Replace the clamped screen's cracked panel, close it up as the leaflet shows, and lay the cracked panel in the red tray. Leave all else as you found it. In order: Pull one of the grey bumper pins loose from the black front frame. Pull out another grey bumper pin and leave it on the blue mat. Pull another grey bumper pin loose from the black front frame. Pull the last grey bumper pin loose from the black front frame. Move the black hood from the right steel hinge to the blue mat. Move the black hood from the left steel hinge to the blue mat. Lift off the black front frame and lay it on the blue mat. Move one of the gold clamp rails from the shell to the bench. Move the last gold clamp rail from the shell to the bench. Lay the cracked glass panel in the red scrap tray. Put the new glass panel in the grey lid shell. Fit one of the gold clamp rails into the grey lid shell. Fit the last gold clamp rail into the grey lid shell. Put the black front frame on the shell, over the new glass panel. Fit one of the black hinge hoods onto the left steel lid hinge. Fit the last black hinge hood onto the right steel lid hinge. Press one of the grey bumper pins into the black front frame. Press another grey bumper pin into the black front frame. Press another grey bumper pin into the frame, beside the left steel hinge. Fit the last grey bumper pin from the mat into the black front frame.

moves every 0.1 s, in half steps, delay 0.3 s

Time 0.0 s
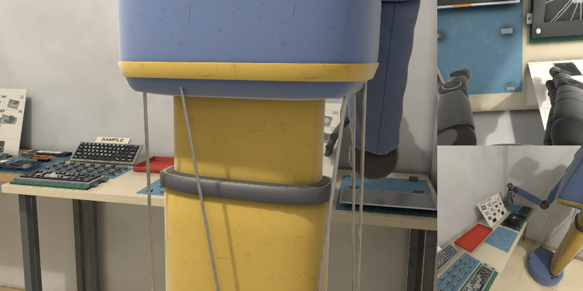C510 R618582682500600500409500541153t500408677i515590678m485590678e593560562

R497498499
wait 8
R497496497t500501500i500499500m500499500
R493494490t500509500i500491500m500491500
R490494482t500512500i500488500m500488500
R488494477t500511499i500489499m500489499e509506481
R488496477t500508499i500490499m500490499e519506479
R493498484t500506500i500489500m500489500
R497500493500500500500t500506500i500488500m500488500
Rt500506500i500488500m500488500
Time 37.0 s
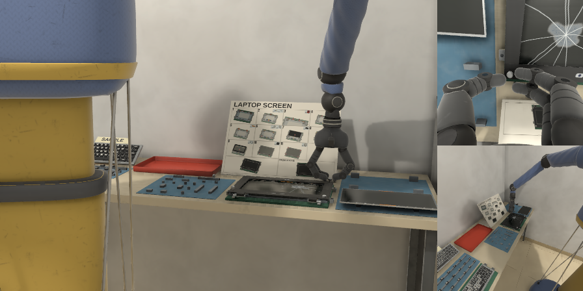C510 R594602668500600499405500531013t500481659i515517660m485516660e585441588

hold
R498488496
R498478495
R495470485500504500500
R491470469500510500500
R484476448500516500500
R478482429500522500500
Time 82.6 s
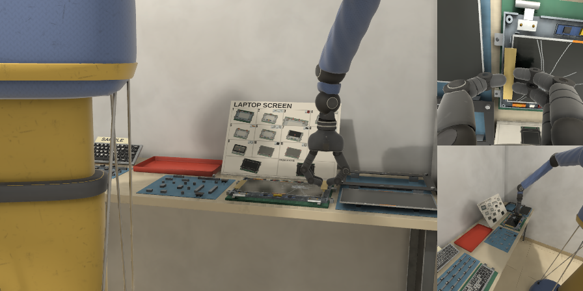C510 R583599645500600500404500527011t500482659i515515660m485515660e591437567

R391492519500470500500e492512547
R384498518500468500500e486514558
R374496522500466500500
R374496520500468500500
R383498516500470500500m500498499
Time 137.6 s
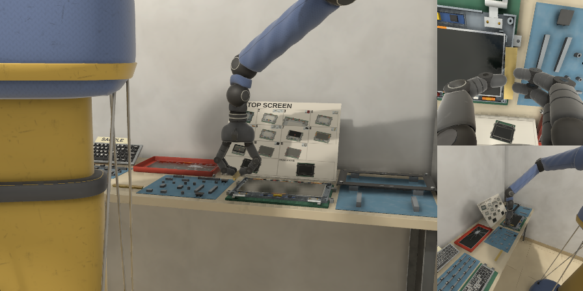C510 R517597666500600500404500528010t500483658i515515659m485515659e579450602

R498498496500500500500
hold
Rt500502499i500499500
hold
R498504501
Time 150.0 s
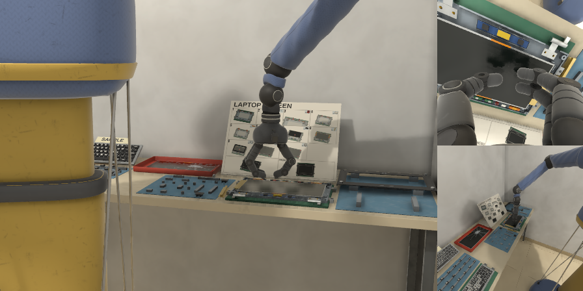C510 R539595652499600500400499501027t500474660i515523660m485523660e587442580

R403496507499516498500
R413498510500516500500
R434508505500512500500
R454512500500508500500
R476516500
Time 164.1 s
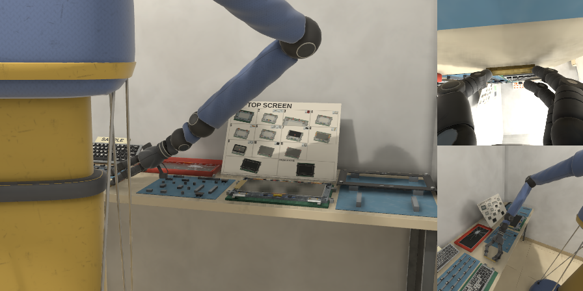C510 R417603688419553524464487408073t500451677i515554678m485539672e555485621

R503500497
hold
R501500497
R501500497
hold
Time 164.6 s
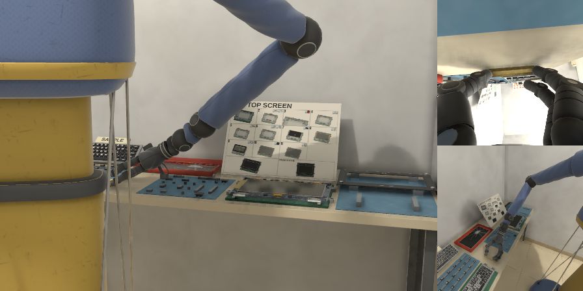C510 R418603688419553524464487408073t500451677i515554678m485539672e556485620

R499498498m500501500
hold
hold
Rt500502500i500497500
Rt500499500i500499500m500499500
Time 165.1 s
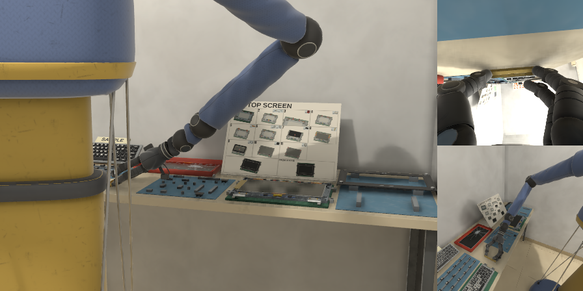C510 R418604688419553524464487408073t500451677i515554678m485540672e556485620

Rt500498500i500502500m500501503
Rt500497500i500504500m500503505
Rt500495500i500505500m500504505
Ri500503500m500503503
Rt500496500i500499500
Rt500497500i500496500
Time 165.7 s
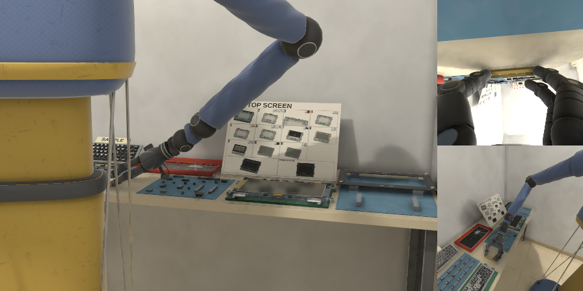C510 R418604688419553524464487408076t500450677i515555678m485542675e556485620

R503494497500502500500t500497500
R510488493497504499500
R519478489494508496500t500508497i500492500m500493487
R526470489493512494500t500511494i500488493m500490482
R524472490490516491500t500512492i500488491m500491485
R510480493485520491500t500511489i500487484m500491493
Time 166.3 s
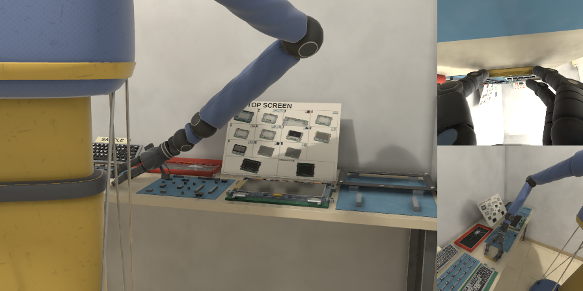C510 R419603687419553525463487408083t500444677i515554678m485545678e557484619

R498486496483522490500t500512487i500488488m500490498
R494490496482526488500t500509491i500489493m500494500e500488509
R495490498481528486500t500506495i500490498m500495500
R493488499478528485500t500504499i500494499m500496500
R492488497478528485500t500504500i500495500m500497500
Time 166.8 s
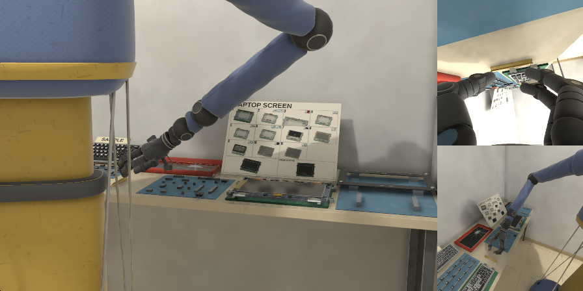C510 R424598686427562530448480417046t500463663i515534662m485529660e562479616

R493488499478530485500t500504500i500497500
R493490499478530485500t500505500
R491490500478528485500t500504499i500499499m500499499
R489492500478528485500t500506498i500498498m500497498
R489494500478528485500t500499500i500499500m500499500
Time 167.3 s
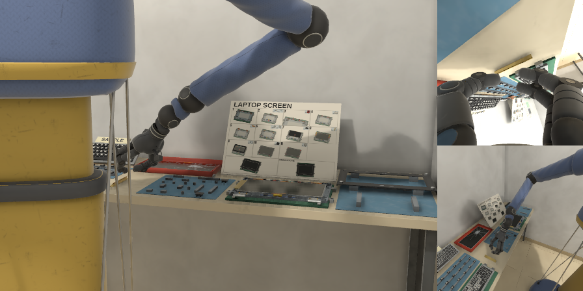C510 R423596686442574534428474435030t500471658i515524660m485523660e560477620

R489496500478528485500t500501500i500498500m500498500
R489498500478528485500t500499501i500501501m500502501e452496556
R488500503478530485500t500500501
R486500504478530485500t500500501
R488504503478528484500
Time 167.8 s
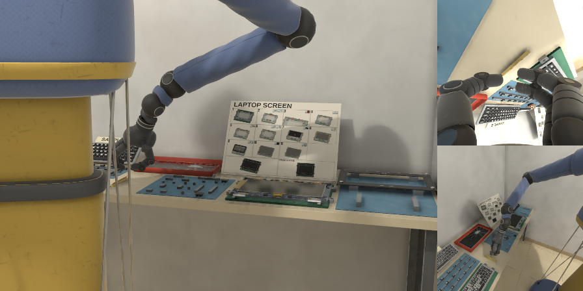C510 R422595686462587531410474464023t500476658i515522659m485521659e552478630

R486504502478528484500
R486504502478530484500
R486504502478530485500
R488504503478528485500
R489506500478528485500
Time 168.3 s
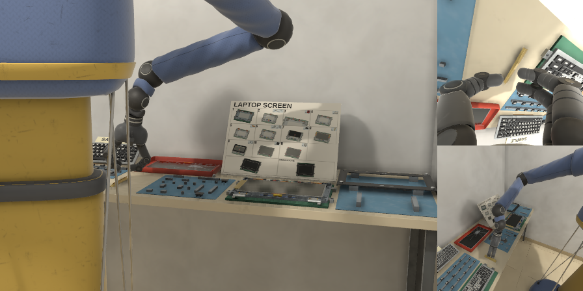C510 R420597687480595522402481493024t500476659i515522660m485523660e537478644

R490508502478526485500
R490514502481522486500e439504535
R492516501487518490500
R495514498491512493500
R497508497494506496500
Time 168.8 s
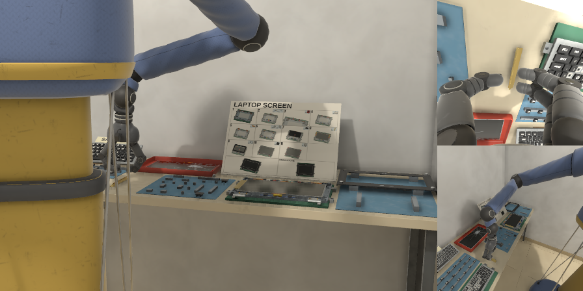C510 R418599688493599509402492518024t500476659i515523660m485523660e521480654

R497502499
hold
hold
hold
R497504499
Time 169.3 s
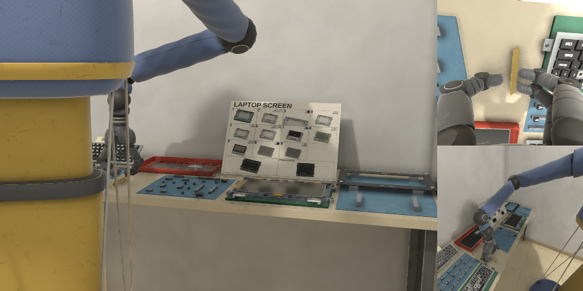C510 R417602688500600500405500530024t500476659i515523660m485523660e514481658

R496512500
R497516499
R497514499
R499510498
R501506497
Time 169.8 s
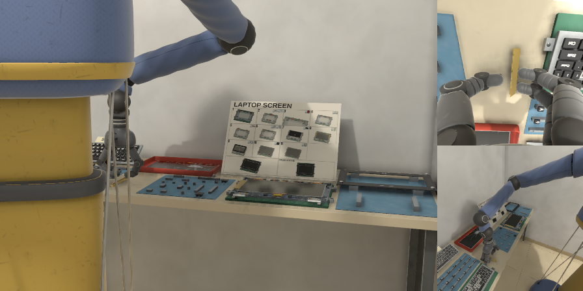C510 R416604688500600500405500530024t500476659i515523660m485523660e513482658

R505502496
R507498495
R508498494
R507498495
R507498495
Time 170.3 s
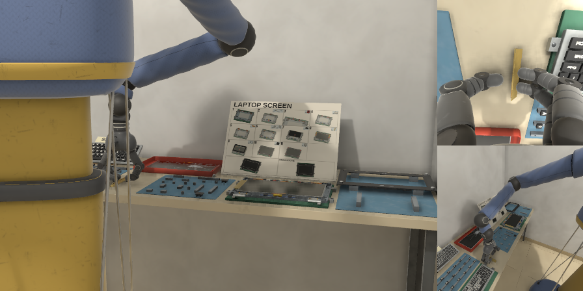C510 R417607688500600500405500530024t500476659i515523660m485523660e513484657

R505496496
R503494497
R497490499
R492486501
R484486503
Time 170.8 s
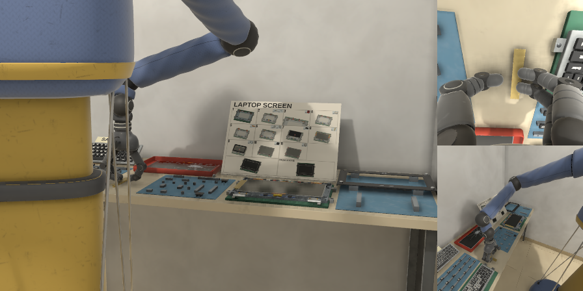C510 R419607687500600500405500530024t500476659i515523660m485523660e515484656

R480488504
R480492504
R487494501
R493496499
hold
